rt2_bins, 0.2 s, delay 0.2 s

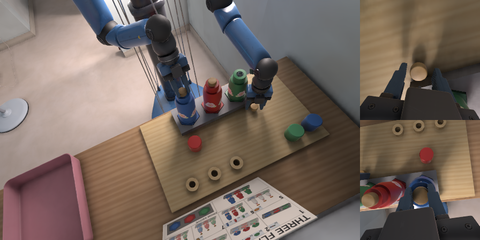R 428 -55 255, 41 1 -91, 4 -100 0, 30. L 522 226 46, 8 -4 -100, -47 -88 0, 51. Base. Camera 824 -144 829, -45 5 -89, 40 90 -15

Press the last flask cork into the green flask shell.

0 127 128 136 128 128 128 207 128 128 128 128 128 128 116 128 128 128
